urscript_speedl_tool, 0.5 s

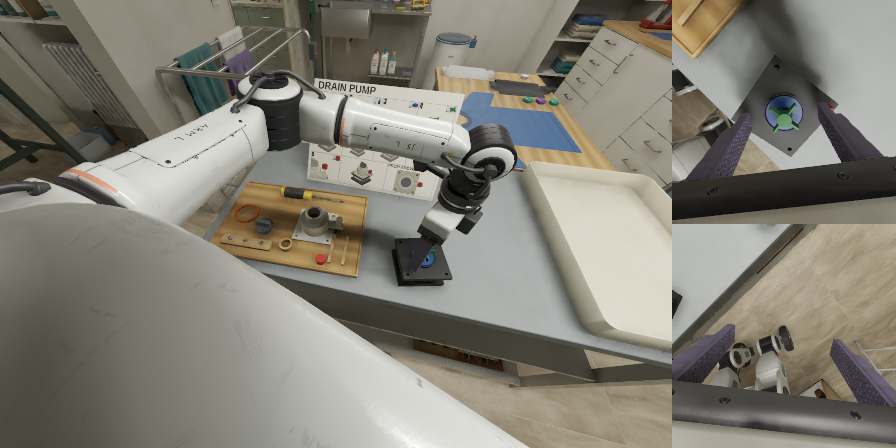R 404 260 -32, 0 100 0, 47 1 -88, 128. L 205 443 263, 0 100 0, 69 0 72, 88. Base. Head 32 52. Camera 526, 0 79 61, 100 0 0

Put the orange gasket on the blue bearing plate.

speedl(in_tool([0.000, 0.000, 0.000, 0.00, 0.00, 0.00]), a=5) # right
rq_move(0) # right
speedl(in_tool([0.090, -0.038, -0.052, 0.00, 0.00, -0.02]), a=5) # left
rq_move(79) # left
set_base([0.000, 0.000, 0.000])
set_head([0.00, 0.00])
